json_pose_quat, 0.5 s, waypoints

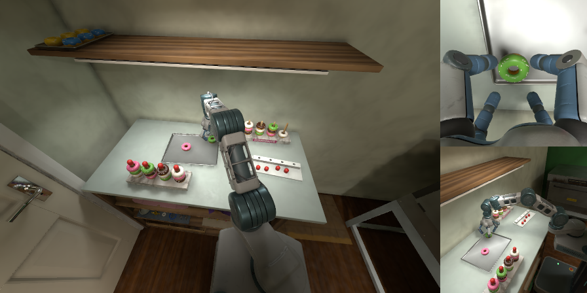R 678 317 60, 13 0 -99, 66 75 9, 74, tips 0 -46 157, 47 0 157, 0 47 158, -47 0 157. Base. Camera 18 174 707, 66 9 -75, 14 -99 0
{"arm": {"position": [0.678, 0.317, 0.060], "rotation": [0.063, 0.356, 0.932, 0.023], "gripper": 0.074, "thumb": [0.000, -0.046, 0.157], "index": [0.047, 0.000, 0.157], "middle": [0.000, 0.047, 0.158], "ring": [-0.047, 0.000, 0.157]}, "base": [0.000, 0.000, 0.000]}

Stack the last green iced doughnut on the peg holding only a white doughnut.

{"arm": {"position": [0.677, 0.317, 0.024], "rotation": [0.064, 0.355, 0.932, 0.024], "gripper": 0.056, "thumb": [0.000, -0.036, 0.157], "index": [0.040, 0.000, 0.157], "middle": [0.000, 0.037, 0.158], "ring": [-0.037, 0.000, 0.157]}}
